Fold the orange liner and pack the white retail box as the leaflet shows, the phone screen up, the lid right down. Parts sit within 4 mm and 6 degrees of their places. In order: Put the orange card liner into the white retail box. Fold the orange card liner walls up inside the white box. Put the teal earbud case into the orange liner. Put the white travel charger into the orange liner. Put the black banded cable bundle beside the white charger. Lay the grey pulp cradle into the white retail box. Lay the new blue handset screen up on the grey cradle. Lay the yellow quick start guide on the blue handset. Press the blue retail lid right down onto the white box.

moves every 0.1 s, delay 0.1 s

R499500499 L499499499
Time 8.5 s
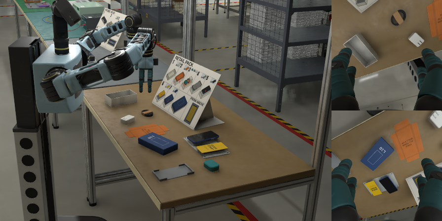C522 R480670748500600500501500600112t519434631i519566631m481566631r481434631e457626675 L461673840500600500499500400112t519566631i519434631m481434631r481566631e400652872

B499503503
B497509510
R498499500 B495518519
B492528529
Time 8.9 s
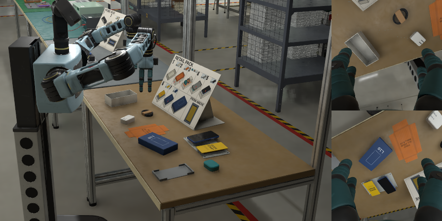C522 R479670753500600500499500600112t519434631i519566631m481566631r481434631e458626681 L457673845500600500502500400112t519566631i519434631m481434631r481566631e395652876

B489537538
B486544546
B484550552
B482554557
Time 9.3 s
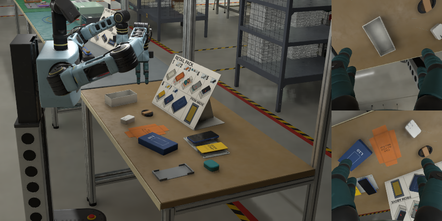C522 R472670780500600500488500599112t519434631i519566631m481566631r481434631e459626701 L441673869500600500512500401112t519566631i519434631m481434631r481566631e380652889

B481557561
B480559563
B480560564
B480559562
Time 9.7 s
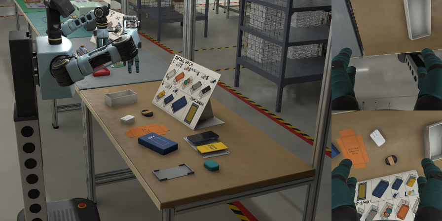C522 R453670826500600500468500595112t519434631i519566631m481566631r481434631e455626750 L405673906500600500532500405112t519566631i519434631m481434631r481566631e337652916

B482556559
B483552555
B485546549
B488539541
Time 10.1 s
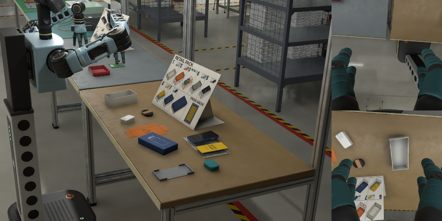C522 R431670859500600499453500588112t519434631i519566631m481566631r481434631e446626784 L370673931500600500547500412112t519566631i519434631m481434631r481566631e302652929

B491531533
B493523524
B496513514
hold
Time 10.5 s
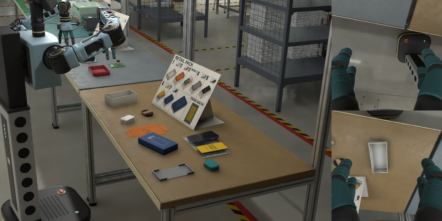C522 R420670872500600499447500585112t519434631i519566631m481566631r481434631e441627797 L354673940500600500553500415112t519566631i519434631m481434631r481566631e287652933

hold
hold
hold
hold
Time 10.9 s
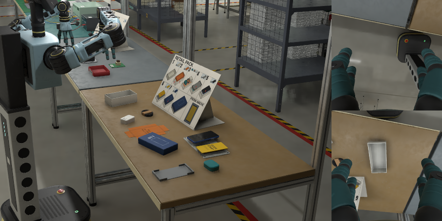C522 R420670872500600500447500585112t519434631i519566631m481566631r481434631e440627799 L354673939500600500553500415112t519566631i519434631m481434631r481566631e285652933

hold
hold
hold
hold
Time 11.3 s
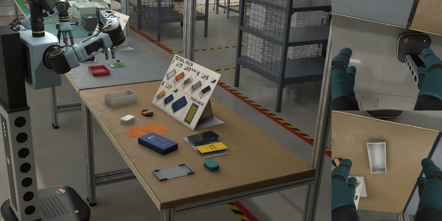C522 R420670873500600500447500585112t519434631i519566631m481566631r481434631e440626800 L353673940500600500553500415112t519566631i519434631m481434631r481566631e285652933

hold
hold
R499501499 L499501499
R500507498e500507501 L500506498e501506500
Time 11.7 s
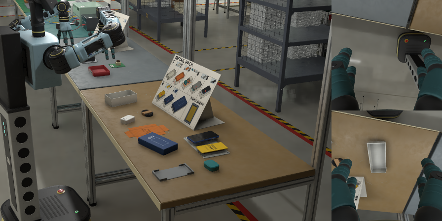C522 R420670873500600500447500585112t519434631i519566631m481566631r481434631e440626799 L353673940500600500553500415112t519566631i519434631m481434631r481566631e285652933

R500516498e500516501 L500515498e500515500
R500525498e500525501 L500525498e500524500
R500532499e501531501 L500532499e499530500
R500532499e501531501 L500532499e499530500
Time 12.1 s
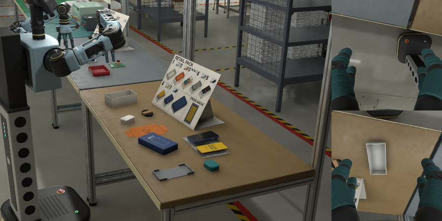C522 R420675872500600500447500585112t519434631i519566631m481566631r481434631e440630799 L354679939500600500553500415112t519566631i519434631m481434631r481566631e285655933

R500530498e500529501 L499529499e500528500
R500525498e499527500 L499525498e501527500
R500519498e498523501 L499519498e502523501
hold
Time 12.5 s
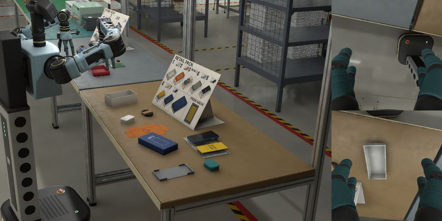C522 R420685872500600500447500585112t519434631i519566631m481566631r481434631e440641799 L353689939500600500553500415112t519566631i519434631m481434631r481566631e285667933

L500504499
hold
hold
R509503489500511500500t500501500i500499500m500499500r500501500
R519507478500522500500t500505502i500492503m500492503r500508503
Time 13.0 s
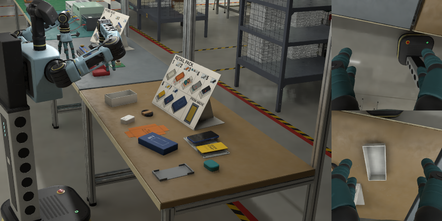C522 R420686872500600500447500585112t519434631i519566631m481566631r481434631e440643799 L353690940500600500553500415112t519566631i519434631m481434631r481566631e285668933

R531511466500535500500t500502500i500498500m500498500r500502500
R539514458500543500500t500508502i500488503m500488503r500512503
R544515454500548500500t500501499i500500499m500500499r500500499e514505450
R545515452500551500500t500507501i500488502m500488502r500512502e511505448
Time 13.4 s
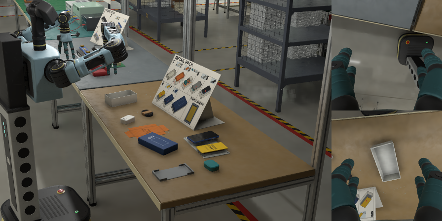C522 R429690863500600500480500598102t519440633i519558633m481558633r481442633e445645786 L354690939500600500553500415112t519566631i519434631m481434631r481566631e285668933

R546515451500552500500t500499499i500502498m500502498r500498498e507505448
R546516451499552500500t500507501i500490501m500490501r500510501
R546516451499552500500t500499499i500504498m500504498r500496498
R546516451499552500500t500507501i500489501m500489501r500511501
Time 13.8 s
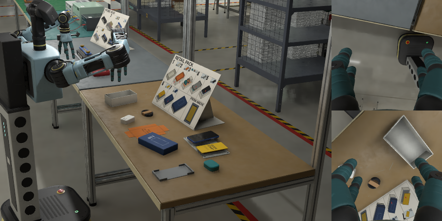C522 R444695848500600500535500594093t519444633i519553633m481553633r481447633e447647770 L353690940500600500553500415112t519566631i519434631m481434631r481566631e285669933

R546516451500552500500t500499499i500504498m500504498r500496498
R546516451500552500500t500507501i500490501m500490501r500510501
R546516451499551500500t500498498i500505498m500505498r500495498e494510461
R546516451499551500500t500506500i500490500m500490500r500510500e493509466
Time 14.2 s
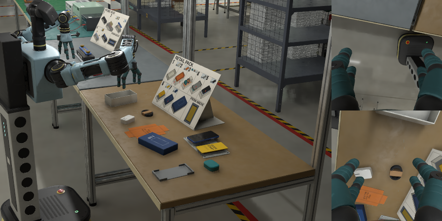C522 R456699835499600501575500566088t519447632i519551633m481551633r481449633e446650759 L354690939500600500553500415112t519566631i519434631m481434631r481566631e285669933

R546516451499551499500t500498499i500504498m500504498r500496498
R546516451499552499500t500506500i500490500m500490500r500510500
R546516451499552499500t500498499i500503499m500503499r500497499
R546516451499552499500
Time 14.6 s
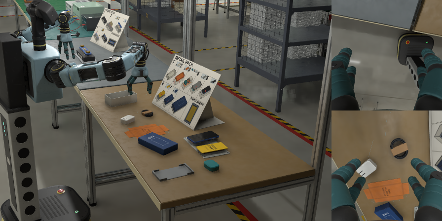C522 R471704820499600500599501516083t519449632i519548632m481548632r481452632e444654748 L354690939500600500553500415112t519566631i519434631m481434631r481566631e285668933

R546516451500552499500t500499499
R546516452500552499500t500501500i500502499m500502499r500498499e495506487
R546516452500552499500t500507500i500490500m500490500r500510500
R545516452499551499500t500504500i500497500m500497500r500503500
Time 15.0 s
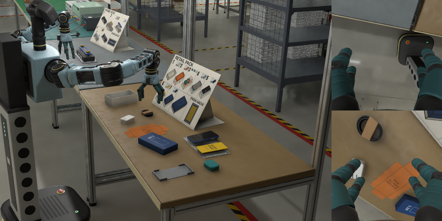C522 R485710805499600501592501461084t519449631i519550631m481550631r481450631e442657742 L354690939500600500553500415112t519566631i519434631m481434631r481566631e285668933

R541519456499550499500t500510500i500487500m500487500r500513500
R536523462499547499500t500499500i500503500m500503500r500497500
R528528471499535499500t500498500
R520532479500521499500
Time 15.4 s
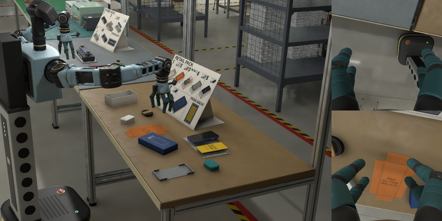C522 R498716792499600500558501419068t519457631i519541632m481541632r481459632e441659741 L354690939500600500553500415112t519566631i519434631m481434631r481566631e285669933

R512534487
R506533493
R503524497
hold
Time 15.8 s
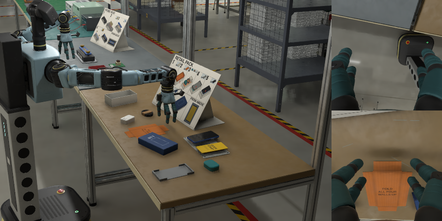C522 R504727786499600500542501409078t519453631i519547632m481547632r481453632e442663741 L354690939500600500553500415112t519566631i519434631m481434631r481566631e285669933

R500505499500500499500
hold
hold
hold
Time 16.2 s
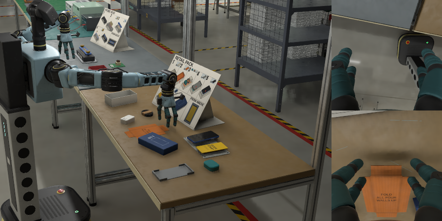C522 R504729786500600500542500409078t519453631i519547632m481547632r481453632e442664741 L354690939500600500553500415112t519566631i519434631m481434631r481566631e285669933

hold
hold
R498499500
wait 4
R499501499
R498504499
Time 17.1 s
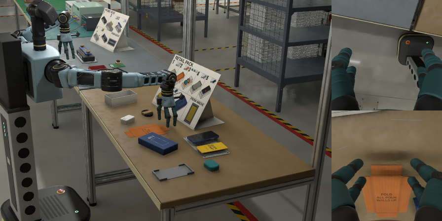C522 R504729786500600500542500409078t519453631i519547632m481547632r481453632e442664741 L354690939500600500553500415112t519566631i519434631m481434631r481566631e285668933

R498506499
R497507500
R498507500
R498507500
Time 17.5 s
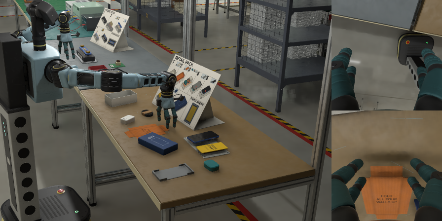C522 R503731786500600500542500409078t519453631i519547632m481547632r481453632e442664741 L354690939500600500553500415112t519566631i519434631m481434631r481566631e285668933

R499507499
R499507499
R499507499
R499505500
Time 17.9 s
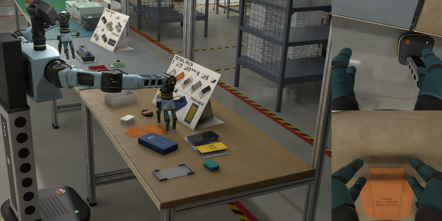C522 R503733786500600500542500409078t519453631i519547632m481547632r481453632e442665741 L354690939500600500553500415112t519566631i519434631m481434631r481566631e285668933

R499504500
R499503500
R499503499e502498503
R499503499
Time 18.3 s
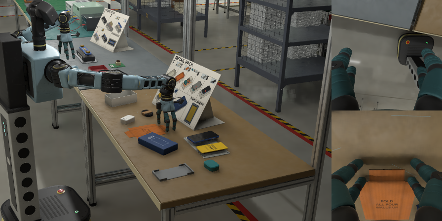C522 R503735786500600500542500409078t519453631i519547632m481547632r481453632e442665741 L354690939500600500553500415112t519566631i519434631m481434631r481566631e285668933

R499503500
R499503500
R499503500
R500504499
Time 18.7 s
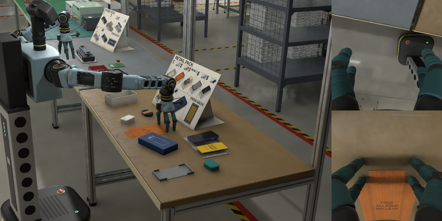C522 R503736786500600500542500409078t519453631i519548631m481548631r481453632e443665741 L354690939500600500553500415112t519566631i519434631m481434631r481566631e285668933

R500500499i500499499m500499499r500500499
hold
hold
R499499500
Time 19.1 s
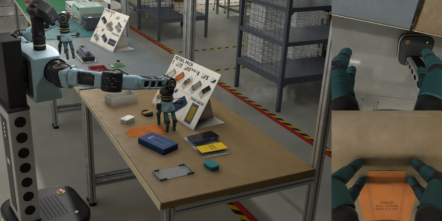C522 R503736786500600500542500409078t518453631i519547631m481547631r481453631e443665742 L354690939500600500553500415112t519566631i519434631m481434631r481566631e285668933

hold
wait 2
R499500499
R499501499t500507500i500492500m500491500r500508500
Rt500512500i500487500m500487500r500513500
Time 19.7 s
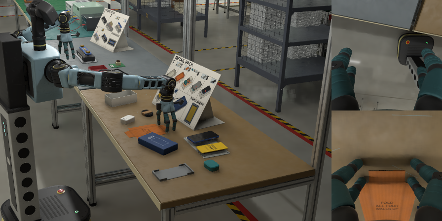C522 R503736786500600500542500409077t519453631i519546631m481546631r481453631e443665741 L354690939500600500553500415112t519566631i519434631m481434631r481566631e285668933

Rt500512500i500487500m500487500r500513500
Rt500512500i500487500m500488500r500513500
R500502499t500501500i500498500m500498500r500502500
Rt500505500i500494500m500492500r500507500
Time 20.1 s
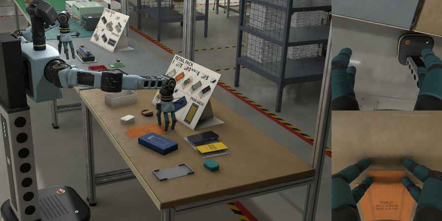C522 R503736786500600500542500409050t519466631i519532631m481533631r481467631e443665741 L353690939500600500553500415112t519566631i519434631m481434631r481566631e285668933

Rt500507499i500489499m500488499r500512499
Rt500510499i500486498m500485498r500515498
hold
Rt500503499i500495498r500515497
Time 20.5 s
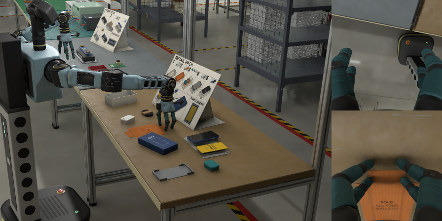C522 R503736786500600500542500409030t519474630i519520629m481533631r481467631e443665742 L353690939500600500553500415112t519566631i519434631m481434631r481566631e285668933

R500500499i500498499
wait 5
R499501500
R500502500
hold
hold
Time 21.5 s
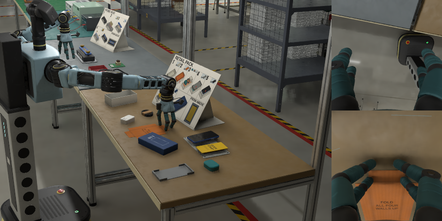C522 R503736786500600500542500409027t519475629i519519628m481533631r481467631e443665742 L353690939500600500553500415112t519566631i519434631m481434631r481566631e285668933

hold
R499486500
R499469502
R495453510
R490446520500499500500
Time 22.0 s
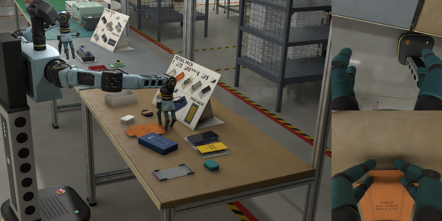C522 R503731786500600500543500409027t519475629i519519628m481533631r481467631e442663741 L354690939500600500553500415112t519566631i519434631m481434631r481566631e285668933

R482454540500498500500
R475467558500497501500e509484524
R470481572500497501500e512486533
R468490578500497501500e514487542
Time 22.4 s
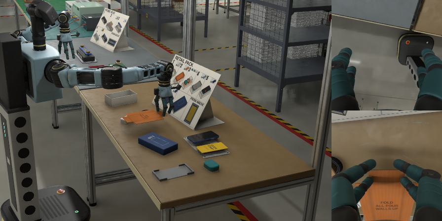C522 R499718796500600500544500410027t519475629i519519628m481533631r481467631e443660744 L354690939500600500553500415112t519566631i519434631m481434631r481566631e285668933

R466496580500497500500e514491547
R465498581500497500500e512493551
R464500581500497500500e510494556
R465500581501497501500e507496560
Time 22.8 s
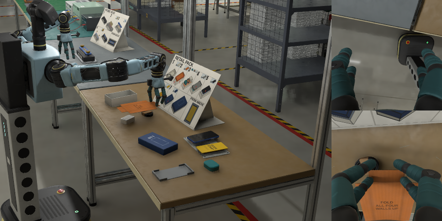C522 R488716824500600499547499412027t519475629i519519628m481533631r481467631e448656761 L354690939500600500553500415112t519566631i519434631m481434631r481566631e285668933

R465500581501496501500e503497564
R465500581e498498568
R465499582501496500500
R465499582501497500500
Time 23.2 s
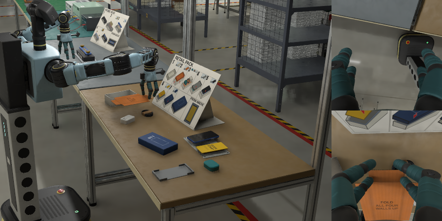C522 R479716846499600499550500413027t519475629i519519628m481533631r481467631e449655776 L354690939500600500553500415112t519566631i519434631m481434631r481566631e285668933

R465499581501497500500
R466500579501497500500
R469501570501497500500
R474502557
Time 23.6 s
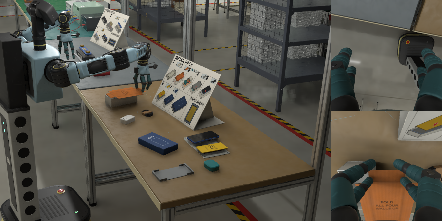C522 R469716871498600499553500415027t519475629i519519628m481533631r481467631e444657800 L354690940500600500553500415112t519566631i519434631m481434631r481566631e285668933

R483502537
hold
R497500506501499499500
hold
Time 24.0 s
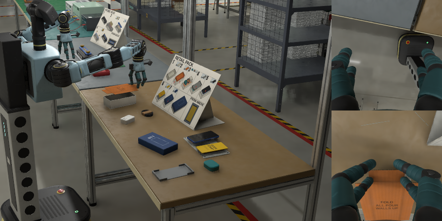C522 R463717886498600499554500416027t519475629i519519628m481533631r481467631e435660815 L353690940500600500553500415112t519566631i519434631m481434631r481566631e285668933

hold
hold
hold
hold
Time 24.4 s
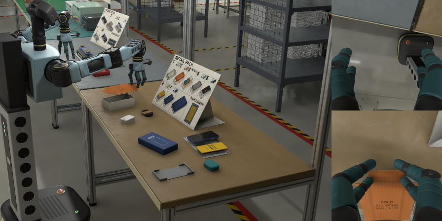C522 R462717887499600499555500416027t519475629i519519628m481533631r481467631e435660816 L353690940500600500553500415112t519566631i519434631m481434631r481566631e285668933

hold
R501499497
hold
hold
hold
